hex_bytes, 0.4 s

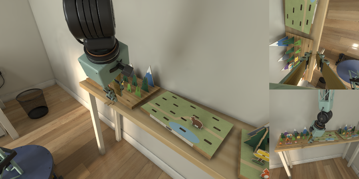R -76 326 470, 3 89 45, -60 38 -70, 20. Camera 1184, 0 54 84, 100 0 0

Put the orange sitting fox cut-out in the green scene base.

7209908CBB3F709747E2E
